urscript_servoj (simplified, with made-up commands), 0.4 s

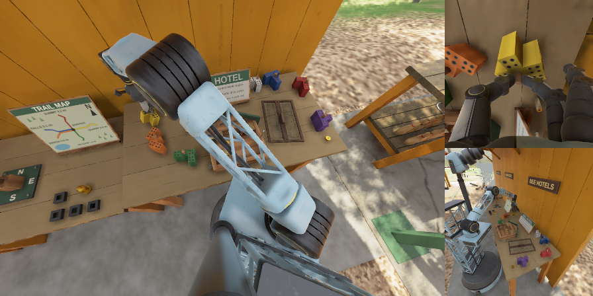R joints -74 51 -9 67 5 65 32, 370 775 109, 2 -4 -100, 83 56 0, 9, tips 0 -18 174, 30 96 176, 0 14 176, -30 95 176. Torso joints 450. Base. Camera -3 225 758, 39 14 -91, 34 -94 0
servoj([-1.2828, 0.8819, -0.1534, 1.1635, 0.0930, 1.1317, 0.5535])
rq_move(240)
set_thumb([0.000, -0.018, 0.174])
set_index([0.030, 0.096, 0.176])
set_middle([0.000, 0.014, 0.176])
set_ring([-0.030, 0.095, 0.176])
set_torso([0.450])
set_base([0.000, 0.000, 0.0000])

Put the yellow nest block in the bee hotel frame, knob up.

servoj([-1.3858, 1.0114, -0.2447, 0.9491, -0.0557, 1.3755, 0.6245])
rq_move(255)
set_thumb([0.000, 0.004, 0.164])
set_middle([0.000, -0.019, 0.158])
